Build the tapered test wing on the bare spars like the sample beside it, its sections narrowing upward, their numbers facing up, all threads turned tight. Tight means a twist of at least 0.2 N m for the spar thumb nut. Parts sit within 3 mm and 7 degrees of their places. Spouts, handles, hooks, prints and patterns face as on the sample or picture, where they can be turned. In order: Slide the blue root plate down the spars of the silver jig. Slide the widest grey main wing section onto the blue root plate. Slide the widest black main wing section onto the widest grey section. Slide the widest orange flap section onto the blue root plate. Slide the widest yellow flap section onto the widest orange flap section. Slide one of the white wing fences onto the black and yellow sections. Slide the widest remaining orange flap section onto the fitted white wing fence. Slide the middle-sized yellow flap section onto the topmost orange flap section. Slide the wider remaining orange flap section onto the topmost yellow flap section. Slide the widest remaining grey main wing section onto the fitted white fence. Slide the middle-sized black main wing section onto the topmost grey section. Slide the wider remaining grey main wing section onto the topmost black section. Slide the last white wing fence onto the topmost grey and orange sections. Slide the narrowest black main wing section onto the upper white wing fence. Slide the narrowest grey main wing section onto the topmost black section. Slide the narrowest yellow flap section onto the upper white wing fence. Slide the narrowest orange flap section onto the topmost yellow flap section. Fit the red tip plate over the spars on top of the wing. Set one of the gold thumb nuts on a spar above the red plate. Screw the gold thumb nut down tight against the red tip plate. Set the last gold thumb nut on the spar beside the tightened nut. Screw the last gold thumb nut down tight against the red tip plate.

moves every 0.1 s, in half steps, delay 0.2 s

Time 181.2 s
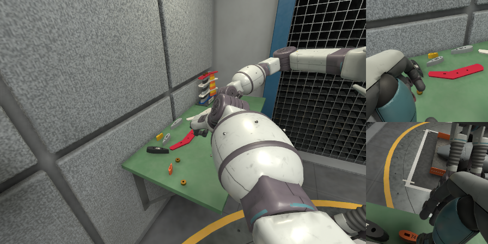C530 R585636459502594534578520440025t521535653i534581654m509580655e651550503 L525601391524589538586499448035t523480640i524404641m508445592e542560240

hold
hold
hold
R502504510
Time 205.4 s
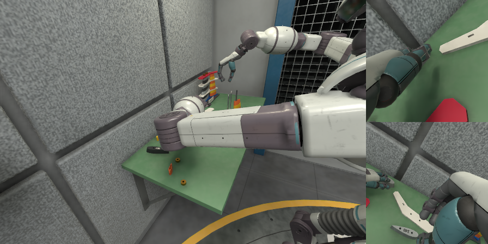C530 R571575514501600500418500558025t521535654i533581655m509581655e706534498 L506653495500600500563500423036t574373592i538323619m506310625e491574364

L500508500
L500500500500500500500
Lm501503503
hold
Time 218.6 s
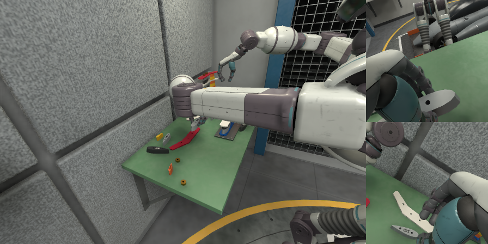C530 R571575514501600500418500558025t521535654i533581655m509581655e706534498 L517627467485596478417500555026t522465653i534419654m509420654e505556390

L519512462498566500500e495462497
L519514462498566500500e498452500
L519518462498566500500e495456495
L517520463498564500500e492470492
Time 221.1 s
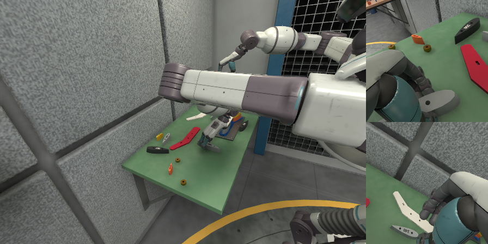C530 R570575514501600500418500558025t521535654i533581655m509581655e706534498 L528650442479596518566500575028t521467653i534418655m510419655e497540382

Lt500502500i500497500m500497500
Lt500506500i500493500m500493500
Lt500507501i499493500m500493500
Lt500504500i499496500
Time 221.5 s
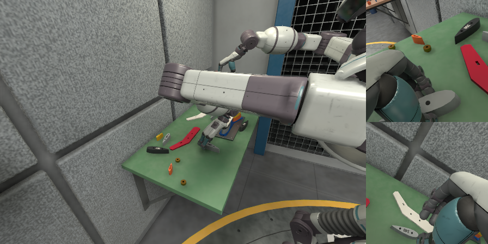C530 R570575514501600500418500558025t521535654i533581655m509581655e706534498 L528650442479596518566500575032t521469653i535416655m510417655e497540382

hold
hold
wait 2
L500486500t500501500i500499500m499499500
L502474500500498500500
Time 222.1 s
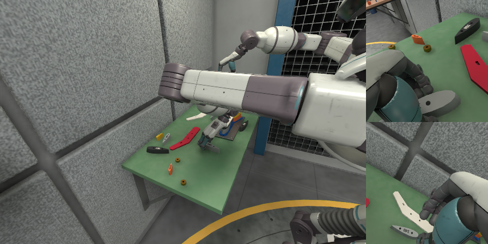C530 R570575514501600500418500558025t521535654i533581655m509581655e706534498 L528650442479596518566500575044t521474653i534410655m510410655e497540382

L502470500500480500500
L502476501500462500500
L501482504500448500500e507514511
L501488504500440500500e507520511
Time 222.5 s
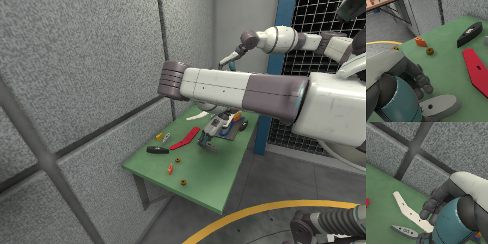C530 R571575514501600500418500558025t521535654i533581655m509581655e706534498 L528646442478596517561500579045t521474653i534409655m509409655e497538381

L499490504500436500500e506524509
L499490504500436498500e502524501
L499490504500436498500e500524498
L499492502500436500500e497524495
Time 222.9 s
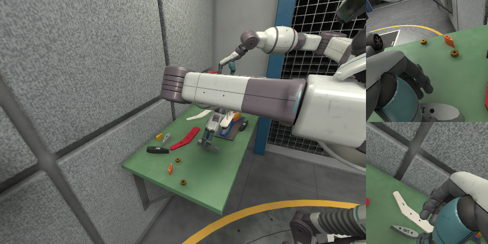C530 R571575514501600500418500558025t521535654i533581655m509581655e706534498 L528642442473596506523500597045t521475653i534409655m509409655e498542383

L497492505500436500500e493522489
L497492505500436498500e490520484
L495494505500436498500e487518481
L493494506502436500500
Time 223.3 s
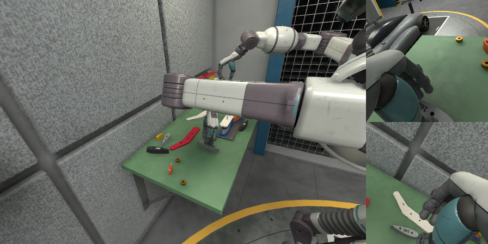C530 R571575514501600500418500558025t521535654i533581655m509581655e706534498 L528640443473596493475500597045t521475653i534409655m509409655e498547382

L491496506502436500500
L492498508502436500500e480512470
L492500508502438500500e479508468
L490500509502438500500e477510458
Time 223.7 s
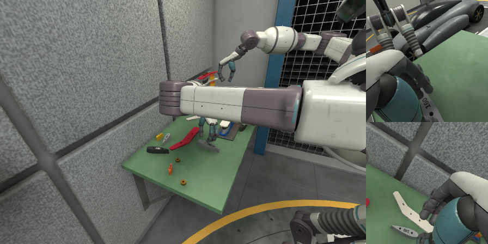C530 R571575514501600500418500558025t521535654i533581655m509581655e706534498 L527639443480596481432500573045t521475653i534409655m509409655e494551377

L489500507501436498500e473512453
L487500505501436498500e472510447
L489500505502436500500e469506442
L489498507502436500500e469502438
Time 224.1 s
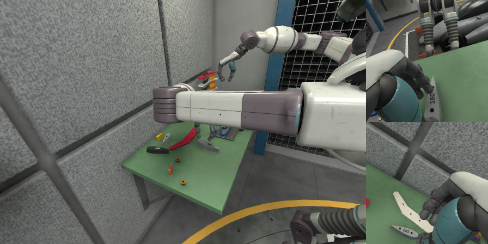C530 R571575514500600500418500558025t521535654i533581655m509581655e706534498 L526638445490596473406500534045t521475653i534409655m509409655e490553369

L491502504502436500500e470504431
L489498507502436500500e471498427
L489502505502436500500e471498429
L489502505504436501500e473494426
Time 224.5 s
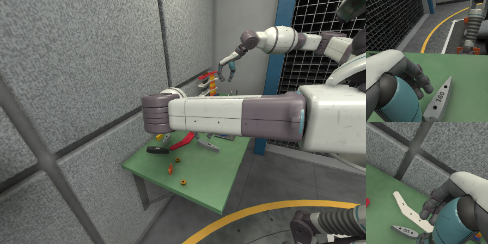C530 R570575514500600500418500558025t521535654i533581655m509581655e706534498 L525638446504596472401500486045t521475653i534409655m509409655e484554357

L491498504504442501500e478490429
L490498502504450499500e483488440
L494502501502462500500
L496502501502472501500
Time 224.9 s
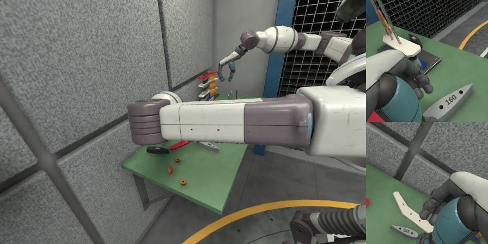C530 R570575514501600500418500558025t521535654i533581655m509581655e706534498 L523638448516596476418499443045t521475653i534409655m509409655e479552343

L499498502502484501500
L498500500502492500500
hold
hold
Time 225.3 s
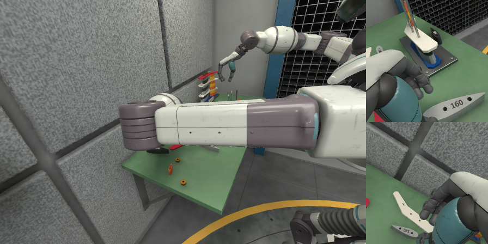C530 R570575514501600500418500558025t521535654i533581655m509581655e706534498 L522638449520596481433499426045t521475653i534409655m509409655e477550336

hold
L507512494
L510524491500502500500
L510538491
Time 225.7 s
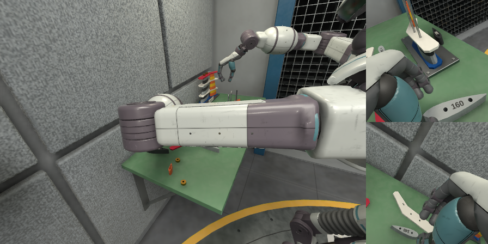C530 R570575514501600500418500558025t521535654i533581655m509581655e706534498 L522638449521596482434500425045t521475653i534409655m509409655e477551336

L509546494500504502500e504518507
L505546495e504518507
L501532498t500499501i500503500m500502500e503516503
L500518500t500495501i500506500m500505500e501510504
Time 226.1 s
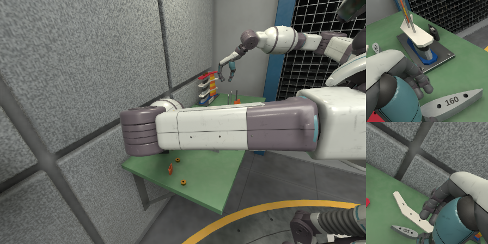C530 R570575514501600500418500558025t521535654i533581655m509581655e706534498 L524645447520596481433500426045t521475653i534409655m509409655e477554336

L500508502t500495500
L502504500t501495499i500503499m500502499
Lt501487497i499507498m500506498
L500500500t500499500i500500499m500501500
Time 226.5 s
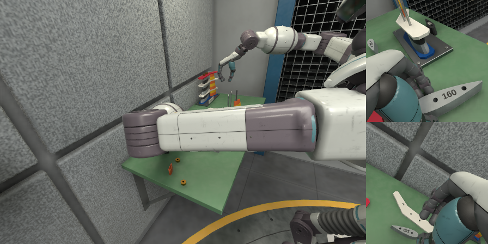C530 R570575514501600500418500558025t521535654i533581655m509581655e706534498 L524650447520596481432500427038t521471654i534414655m509413655e477557337

Lt500503501i500498501
Lt500497500i500501500m500501500
Lt502481495i499509498m500508497
Lt503467489i498517495m500515494
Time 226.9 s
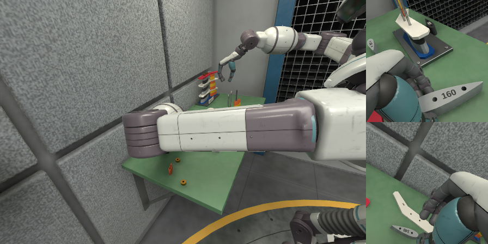C530 R571575514501600500418500558025t521535654i533581655m509581655e706534498 L524650447520596481432500427032t521468653i534415654m509415654e477557337

Lt504466488i498518495m499517494
Li498518495
Li498518495
Lt504467488
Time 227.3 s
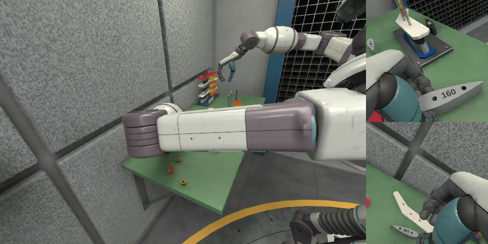C530 R570575514501600500418500558025t521535654i533581655m509581655e706534498 L524651447520596481432500427027t521464652i533417654m509417653e477557337

hold
L500498500
L500486500
L500468500500496500500
L507440502500484500500e492456484
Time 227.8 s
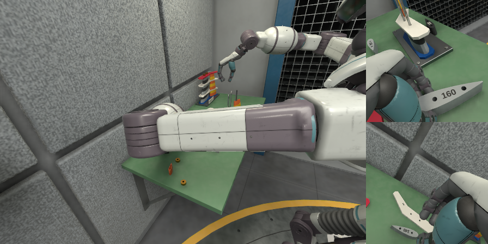C530 R570575514501600500418500558025t521535654i533581655m509581655e706534498 L524650447520596481432500427026t521464653i533418654m508418654e477557337

L514414507500470500500e489432474
L523396511500456500500e490410470
L532394512500448498500e495394472
L532402512500450498500e503384481
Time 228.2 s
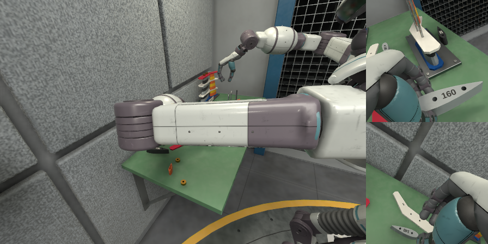C530 R570575514501600500418500558025t521535654i533581655m509581655e706534498 L526636448522596485445499417026t521464653i533418654m508418654e476548333

L530412511502454500500e512380491
Re502500500 L528422511500456500500e524370506
L525434510500460498500e533370516
L521432511500462498500e534390512
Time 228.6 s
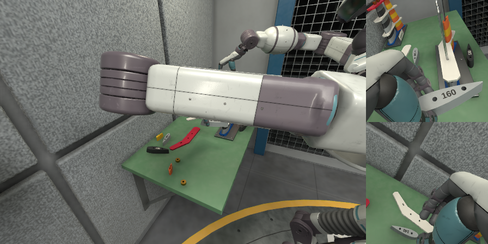C530 R570575514501600500418500558025t521535654i533581655m509581655e706534498 L533616451526596494478500402026t521464653i533418654m508418654e476523329

L523436509500462498500e523432500
L527436508500460500500e508474490
L526428512500456500500e497502488
L527424516500452500500e498506500
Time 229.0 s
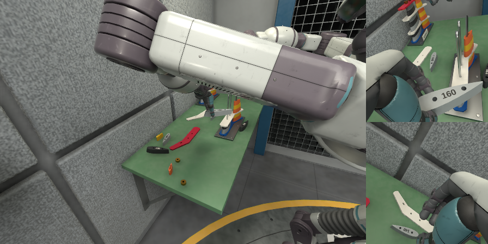C530 R571575514501600500418500558025t521535654i533581655m509581655e706534498 L538602453528596501507499400026t521464653i533418654m508418654e482501331

L535412522500446500500
L546414536500442500500
L561434559500440500500e554442604
L569464575500442500500e567448633
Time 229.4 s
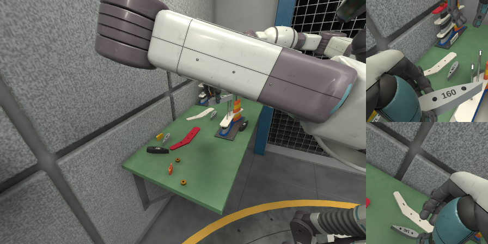C530 R570575514501600500418500558025t521535654i533581655m509581655e706534498 L544584457525596512544500410026t521464653i533418654m508418654e483499331

L572488579500448500500e575460640
L565502570498456500500e577474631
L554506556498466500500e566486605
L542508541500474500500e553494579
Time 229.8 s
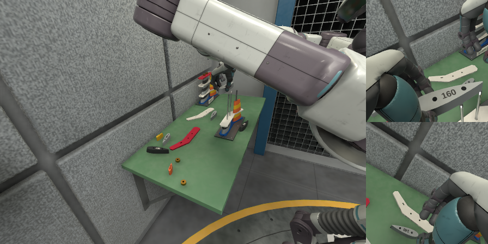C530 R571575514501600500418500558025t521535654i533581655m509581655e706534498 L558577473519596521576500435026t521464653i533418654m508418654e496489355

L526514522500484502500
L513512511500492502500
L503512505
L500508502
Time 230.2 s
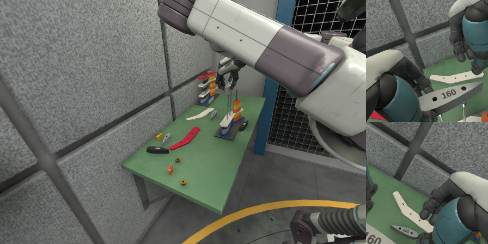C530 R571575514501600500418500558025t521535654i533581655m509581655e706533498 L566579481514596523586500448026t521464653i533418654m508418654e507487373

hold
hold
hold
L500500498500498500500
L499502496500496500500
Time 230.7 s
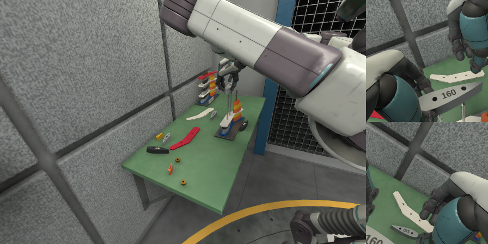C530 R570575514501600500418500558025t521535654i533581655m509581655e706533498 L566581481514596523586500449026t521464653i533418654m508418654e508488375

L500504494500496500500
L500504494500496502500
L501504496500496502500
L500506498
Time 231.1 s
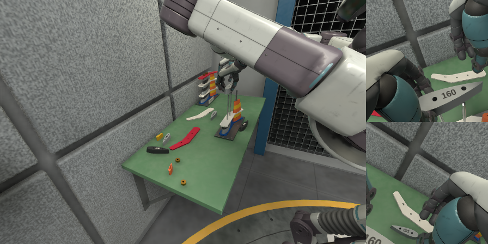C530 R570575514501600500418500558025t521535654i533581655m509581655e706533498 L566581480513596524587500451026t521464653i533418654m508418654e508488375

L500510500
L500510500
L498510500
L498510500
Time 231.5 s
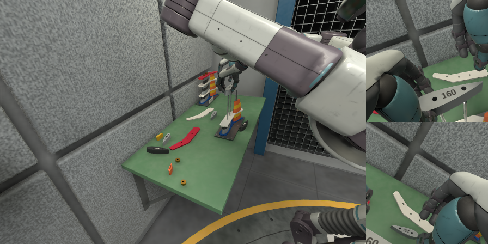C530 R571575514501600500418500558025t521535654i533581655m509581655e706533498 L566583480512596524588501452026t521464653i533418654m508418654e509488376

L500510500
L502508500
L500510500e502498501
L500510500
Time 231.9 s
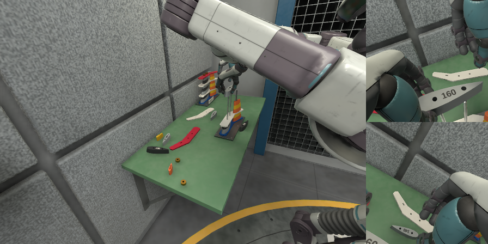C530 R570575514501600500418500558025t521535654i533581655m509581655e706533498 L566585480512596524588501452026t521464653i533418654m508418654e508490377

L500510500
L500508500
L500510498
L500510500
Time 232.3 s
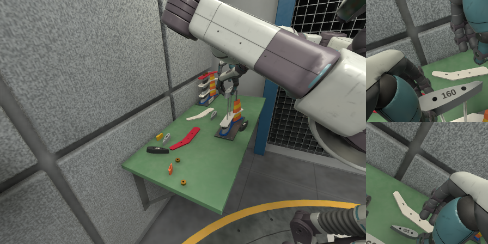C530 R571575514501600500418500558025t521535654i533581655m509581655e706534498 L566587480512596524588501452026t521464653i533418654m508418654e509490378

L500510500
L500510500t503467487
L500508500
hold
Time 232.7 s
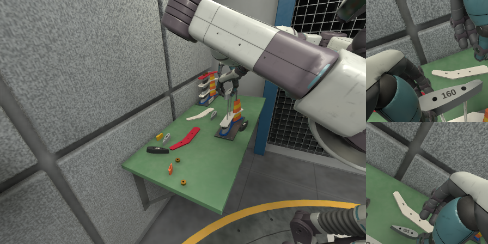C530 R570575514501600500418500558025t521535654i533581655m509581655e706534498 L566589480512596524588501452026t521464653i533418654m508418654e509492378

L500500500
hold
hold
L500510500
L500526500
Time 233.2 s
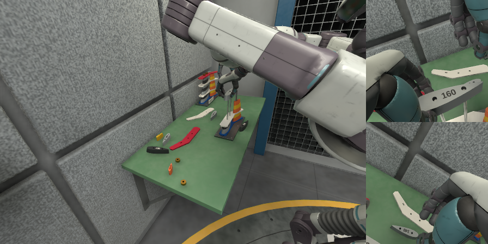C530 R570575514501600500418500558025t521535654i533581655m509581655e706534498 L566590480512596524588501452026t521464652i533417654m508417654e508493379

L500552500e498528517
L500572500e496546524
L500582500e483576523
L498584500e476592519
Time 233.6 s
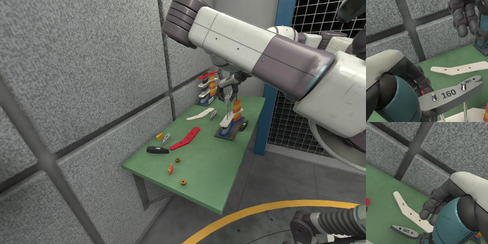C530 R571575514501600501418500558025t521535654i533581655m509581655e706534498 L566598480512596524588501452026t521464652i533417654m508417654e508496381

Re502498500 L498584500e472606513
L498578500e483596513
L500572498e490576511
L500554500e493560506
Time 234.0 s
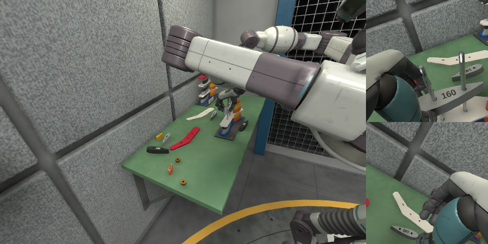C530 R570575514501600500418500558025t521535654i533581655m509581655e706533498 L566616480512596524588500452026t521464652i533417654m508417654e504514385

L500542500e489558499
L500530500e488548495
L500514500
L500510498t503475492i498513496m500512496
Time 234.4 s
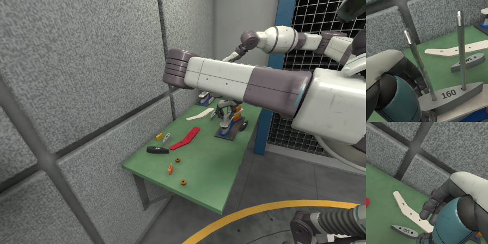C530 R571575514501600500418500558025t521535654i533581655m509581655e706533498 L566627480512596524588501452026t521464652i533418654m508417654e502530386

L500502500t501491498i499505499m500504499
Lt500501500i500499500m499500500
Lm500499500
Li500499500
